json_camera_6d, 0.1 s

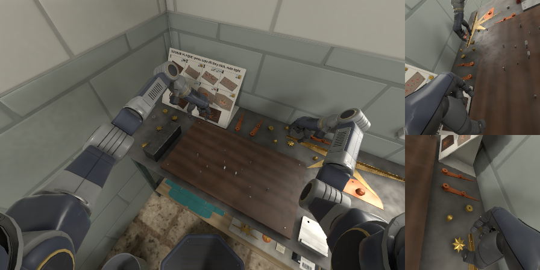R 430 7 770, 0 60 80, -49 -69 53, 22, tips 15 21 124, 15 73 126, 6 43 75, -10 41 66, -21 39 59. L -12 -77 734, 0 63 78, -100 4 -4, 34, tips 15 -10 124, 15 -75 125, 6 -44 74, -10 -40 67, -22 -40 60. Base. Head 0 53. Camera 682, 0 -60 -80
{"right": {"position": [0.430, 0.007, 0.770], "rotation": [-0.870, 0.392, -0.298, -0.492, -0.694, 0.525], "gripper": 0.022, "thumb": [0.015, 0.021, 0.124], "index": [0.015, 0.073, 0.126], "middle": [0.006, 0.043, 0.075], "ring": [-0.010, 0.041, 0.066], "little": [-0.021, 0.039, 0.059]}, "left": {"position": [-0.012, -0.077, 0.734], "rotation": [0.055, 0.774, -0.630, -0.998, 0.042, -0.036], "gripper": 0.034, "thumb": [0.015, -0.010, 0.124], "index": [0.015, -0.075, 0.125], "middle": [0.006, -0.044, 0.074], "ring": [-0.010, -0.040, 0.067], "little": [-0.022, -0.040, 0.060]}, "base": [0.000, 0.000, 0.000], "head": [0.001, 0.920]}

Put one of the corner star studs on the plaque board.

{"right": {"position": [0.430, 0.007, 0.770], "rotation": [-0.870, 0.392, -0.298, -0.492, -0.694, 0.525], "gripper": 0.022, "thumb": [0.015, 0.021, 0.124], "index": [0.015, 0.073, 0.125], "middle": [0.006, 0.043, 0.075], "ring": [-0.010, 0.041, 0.065], "little": [-0.021, 0.039, 0.059]}, "left": {"position": [-0.018, -0.100, 0.752], "rotation": [0.328, 0.736, -0.592, -0.945, 0.260, -0.200], "gripper": 0.023, "thumb": [0.015, -0.021, 0.124], "index": [0.015, -0.073, 0.125], "middle": [0.006, -0.044, 0.075], "ring": [-0.010, -0.040, 0.067], "little": [-0.022, -0.039, 0.060]}, "base": [0.000, 0.000, 0.000], "head": [0.001, 0.920]}
